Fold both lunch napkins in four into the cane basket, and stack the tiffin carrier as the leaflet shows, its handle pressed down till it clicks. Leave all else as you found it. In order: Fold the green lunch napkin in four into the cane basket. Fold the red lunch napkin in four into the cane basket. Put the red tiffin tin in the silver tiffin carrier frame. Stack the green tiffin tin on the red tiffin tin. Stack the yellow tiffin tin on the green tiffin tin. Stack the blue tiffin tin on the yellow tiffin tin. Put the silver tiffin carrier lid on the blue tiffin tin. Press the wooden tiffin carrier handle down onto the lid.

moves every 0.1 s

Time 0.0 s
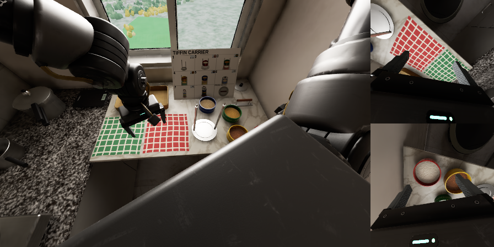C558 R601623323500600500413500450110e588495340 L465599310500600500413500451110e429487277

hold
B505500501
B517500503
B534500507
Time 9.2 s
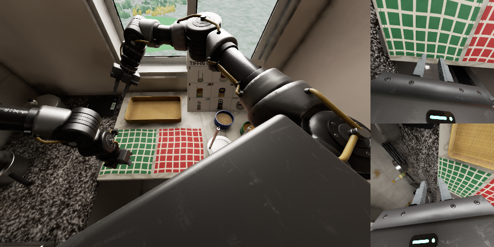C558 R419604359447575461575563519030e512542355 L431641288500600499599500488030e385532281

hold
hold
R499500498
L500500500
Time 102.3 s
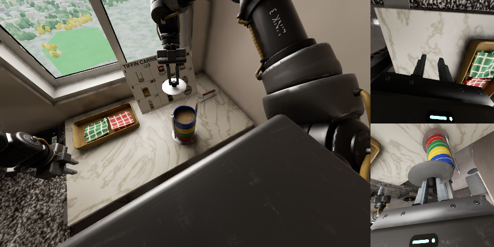C558 R487589357507582443599500512020e529505351 L382634282500600500469500595030e351536238

R507520486500480500500e480509498
R507520486500480500500e481509498
R506519487500480500500e483509498
R505516489500483500500
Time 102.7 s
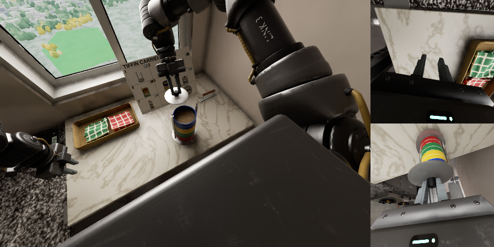C558 R490597352522582447592500540020e522509350 L382634282500600500469500595030e351536238

R504513491500487500500
R503508495500493500500
hold
hold
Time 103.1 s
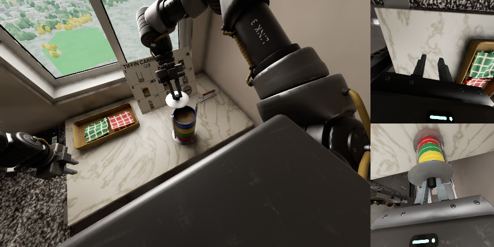C558 R490600350527582449588500548020e519510350 L382634282500600500469500595030e351536238

R500499500500500500500
R501499498
R505501489
R511503480
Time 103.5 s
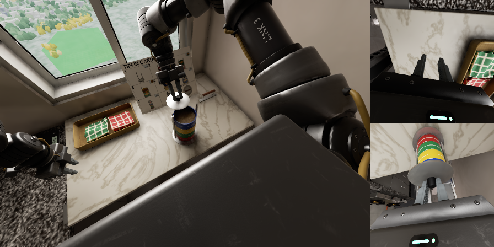C558 R492601347528582450588500548020e521510350 L382634282500600500469500595030e352536238

R515504474
R517504472
R515506474
R511509478
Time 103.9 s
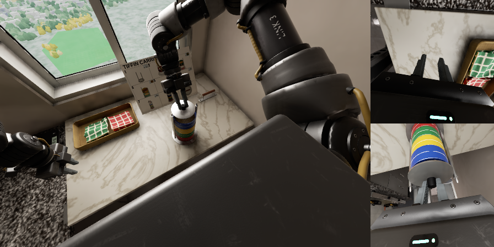C558 R498603337527582450588500548020e531511355 L382634282500600500469500595030e351536238

R506512486
R502513495500500500518
R500510500
R500505500
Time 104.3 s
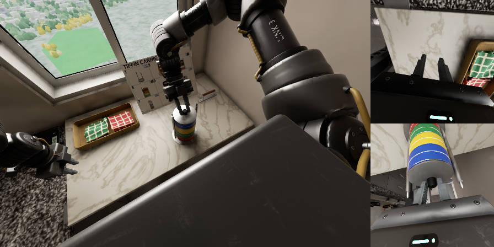C558 R499608334527582450588500548033e534515356 L382634282500600500469500595030e352536238

hold
hold
hold
hold
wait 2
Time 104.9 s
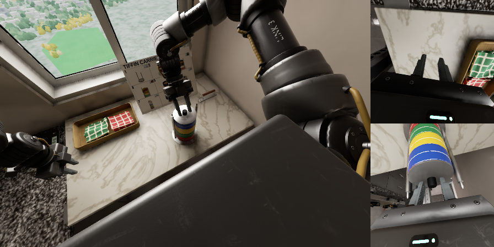C558 R499608334527582450588500548038e534515357 L382634282500600500469500595030e351536238

R497489508500501500497
R495481517501503500500
R496483524503509501500
R500493528506514502500
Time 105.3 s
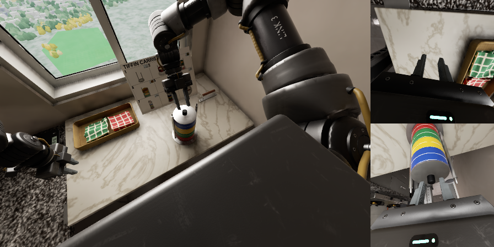C558 R497602340524583450590500543035e535512356 L382634282500600500469500595030e352536238

R505500531507518503500
R508503531507518503500
R510506531507519502500
R510508529507519501500
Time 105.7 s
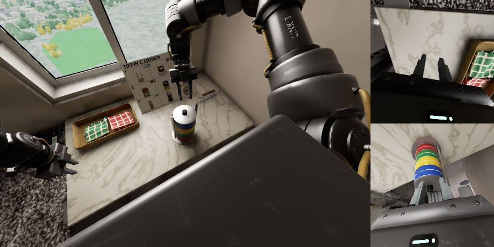C558 R500603352508588454598500518035e546514358 L382634282500600500469500595030e351536238

R511510529508518500500e529515506
R512512529508518500500
R515515529507518500500
R516516530507519499500
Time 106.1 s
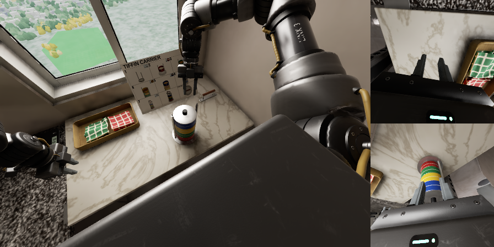C558 R505608365497593462600500492035e558519360 L382634282500600500469500595030e352536238

R518517530508519499500
R517518529508518498500
R518519528507518498500
R519519528507518497500
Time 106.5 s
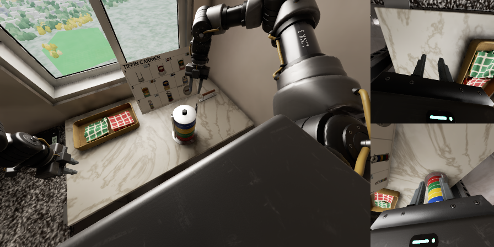C558 R512615377491596474594500466035e566525361 L382634282500600500469500595030e351536238

R520519528507518497500e517517501
R521521529507518497500e515518501
R522521529507518496500
R523521528506519495500
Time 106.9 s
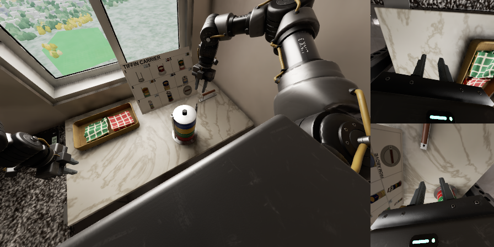C558 R521624389490598486582500443035e571532361 L382634282500600500469500595030e351536238

R523521528506519495500
R524521528506518495500
R525521529506518495500
R525521527505518495500
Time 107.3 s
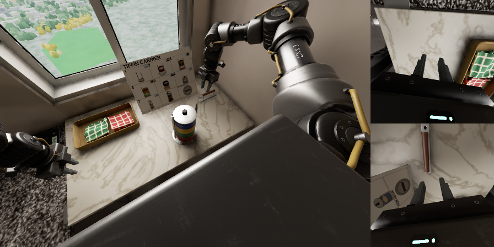C558 R531633401495600495564500423035e572538362 L382634282500600500469500595030e351536238

R522517523504515495500e496517502
R518514518503512495500e497516503
R510507510502507497500e497509501
hold
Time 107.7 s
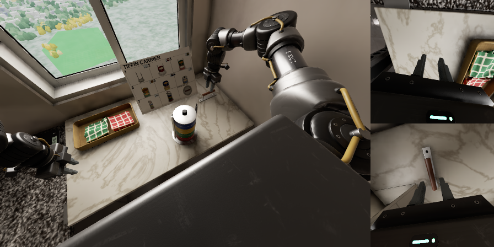C558 R538639408500600500549500413035e571544362 L382634282500600500469500595030e351536238

hold
hold
R501514500
R502527501
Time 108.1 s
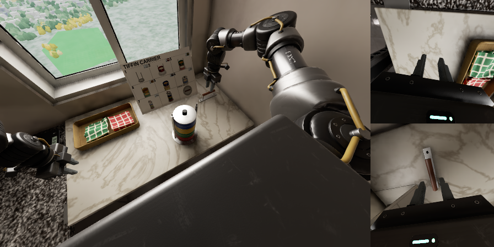C558 R539640409500600500549500413035e570545363 L382634282500600500469500595030e351536239

R502533501
R501529501500500501500
R500526500
R500523500
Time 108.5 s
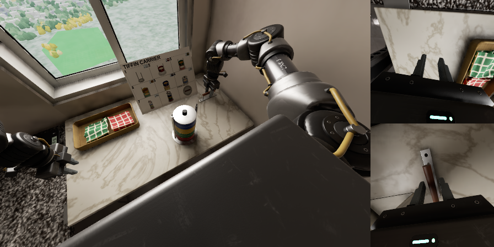C558 R539653408500600500549500413035e568553363 L382634282500600500469500595030e351536238

R500514500
R500505500
hold
R501500499500500500465
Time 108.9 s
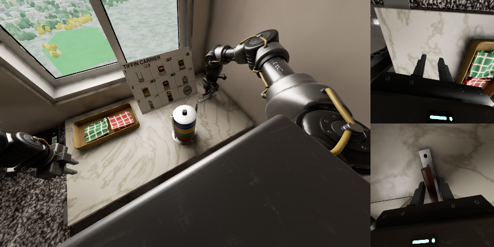C558 R539657409500600500549500413035e567555363 L382634282500600500469500595030e351536238

hold
R500501500
hold
hold
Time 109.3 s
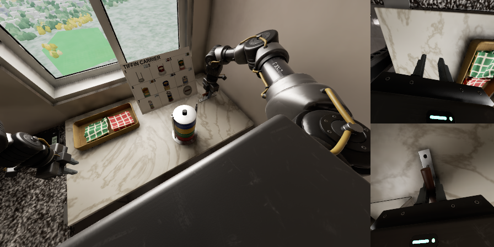C558 R539657409500600500549500413014e567556363 L382634282500600500469500595030e351536238

hold
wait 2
R498487497
R495473493
R489463484
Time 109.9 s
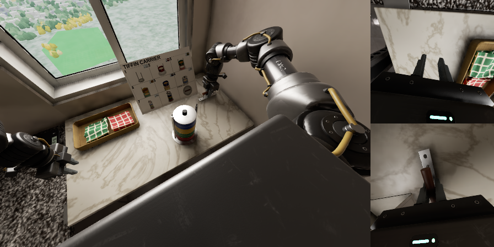C558 R538652407499600500549501413014e569552362 L382634282500600500469500595030e351536238

R482462474e513473498
R477462468e509474497
R475463467e504475498
R475464467
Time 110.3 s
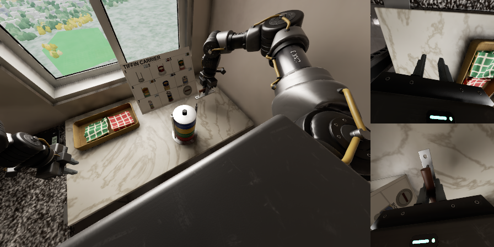C558 R530636396500600501549501413014e574542362 L382634282500600500469500595030e351536238

R474463467
R473464466e495474498
R474465465e489471498
R474464464e485468497
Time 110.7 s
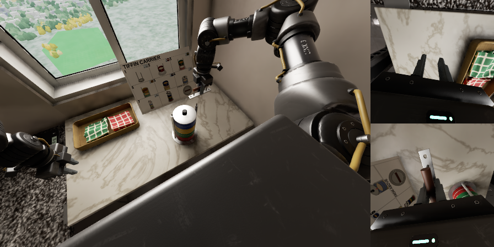C558 R519622382499600501549501413014e572531361 L382634282500600500469500595030e351536238

R475466463e485468496
R474467462e484469495
R475469462e482470494
R476469460e480468492
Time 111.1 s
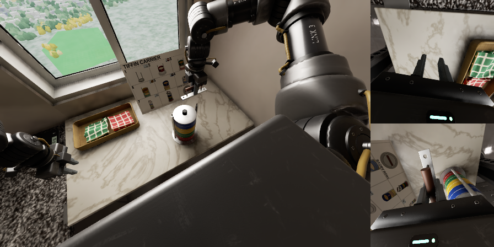C558 R509608367500600501549501413014e566518359 L382634282500600500469500595030e351536238

R477471458e479471492
R476474455e478476493
R477478456e476481493
R481484461e478485494
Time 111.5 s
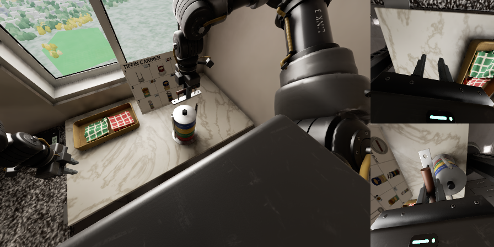C558 R500597349500600501549501413014e557508356 L382634282500600500469500595030e351536238

R485489469499501500500
R491494481
hold
hold
